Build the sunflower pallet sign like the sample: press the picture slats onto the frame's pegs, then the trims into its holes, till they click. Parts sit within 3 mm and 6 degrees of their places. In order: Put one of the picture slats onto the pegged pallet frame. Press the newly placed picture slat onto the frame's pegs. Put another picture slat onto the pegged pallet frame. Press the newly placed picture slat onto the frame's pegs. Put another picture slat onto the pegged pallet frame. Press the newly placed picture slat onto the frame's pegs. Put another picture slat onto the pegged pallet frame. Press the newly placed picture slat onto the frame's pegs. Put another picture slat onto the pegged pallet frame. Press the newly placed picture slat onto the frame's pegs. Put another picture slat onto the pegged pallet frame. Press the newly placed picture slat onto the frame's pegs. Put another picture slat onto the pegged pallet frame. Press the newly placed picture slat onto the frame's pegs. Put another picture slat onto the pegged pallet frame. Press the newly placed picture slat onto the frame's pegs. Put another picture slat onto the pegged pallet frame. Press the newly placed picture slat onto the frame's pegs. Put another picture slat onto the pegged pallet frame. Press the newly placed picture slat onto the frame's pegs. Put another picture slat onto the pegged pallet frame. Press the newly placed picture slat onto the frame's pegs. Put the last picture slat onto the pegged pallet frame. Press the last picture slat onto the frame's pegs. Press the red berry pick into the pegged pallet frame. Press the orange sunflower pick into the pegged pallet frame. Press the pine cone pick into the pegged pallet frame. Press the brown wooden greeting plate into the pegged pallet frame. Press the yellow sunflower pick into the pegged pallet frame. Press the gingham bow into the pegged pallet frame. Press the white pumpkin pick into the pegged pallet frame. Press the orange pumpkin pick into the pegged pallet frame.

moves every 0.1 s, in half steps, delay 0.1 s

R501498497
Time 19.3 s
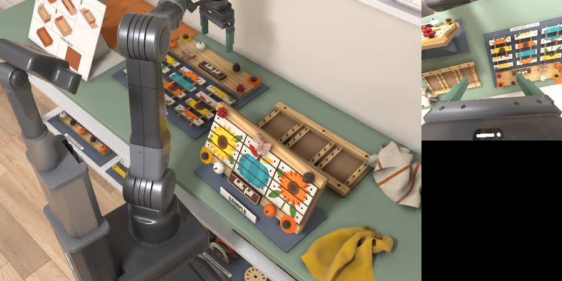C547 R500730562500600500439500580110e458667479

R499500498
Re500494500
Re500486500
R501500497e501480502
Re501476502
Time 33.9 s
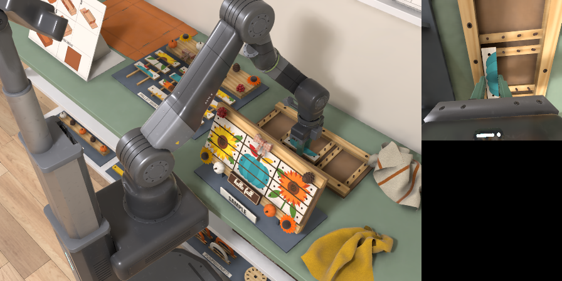C547 R567803512500600500570500571027e517667499

R499506498
hold
R497500499
hold
R497498499501500497510
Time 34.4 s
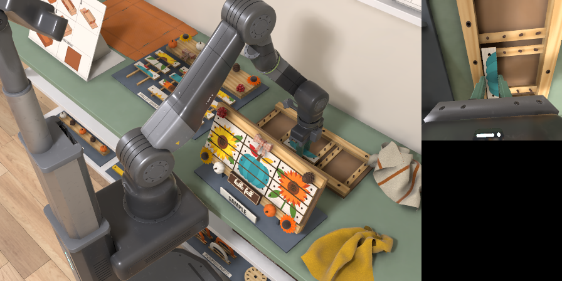C547 R567804512500600500570500571027e517668499

R499498498499500498507
R499498498500500500500
hold
hold
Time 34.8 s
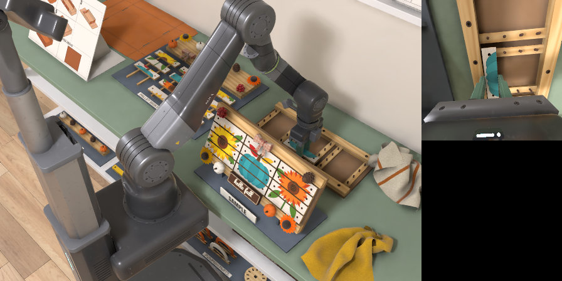C547 R567804512500600500570500571027e517668499

hold
hold
hold
hold
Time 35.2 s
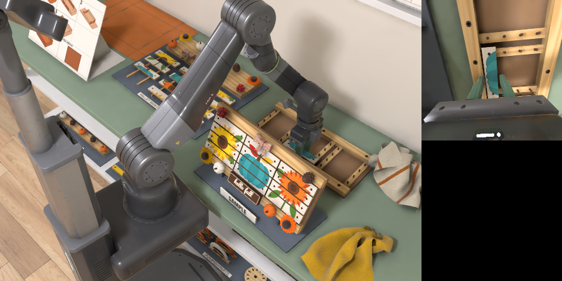C547 R567803512500600500570500571034e517667499

R497492499
R497484499500500500480
hold
hold
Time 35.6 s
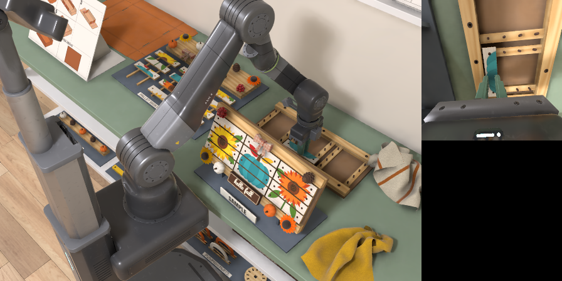C547 R567802512500600500570500571014e516666498

R500498500
R500500500
R499506498
R497514499
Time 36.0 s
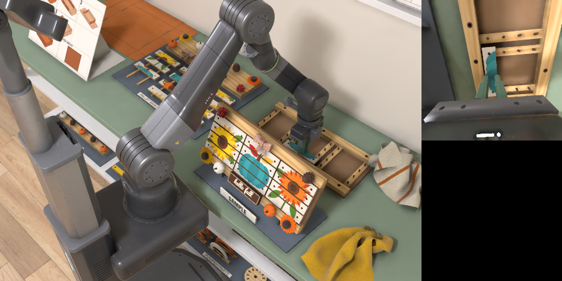C547 R567802512500600500570500571014e517667499

R497518499
R497518499
R499522498
R499528498
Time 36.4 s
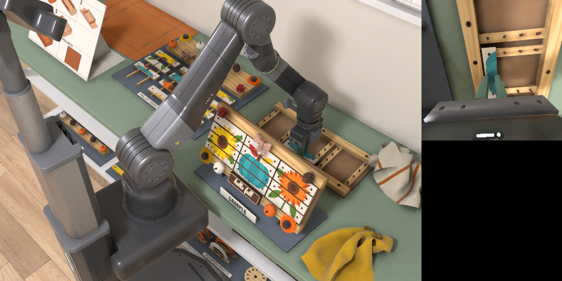C547 R567804512500600500570500571014e518668499

hold
hold
R499514498
R497498499499500498500
R496476501
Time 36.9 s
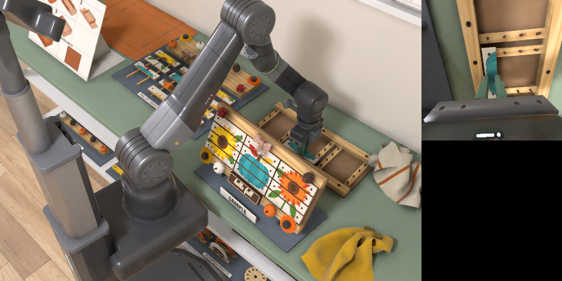C547 R567804512500600500570500571014e517668499

R492454503500500500525
R483450511
R470460523
R448470540
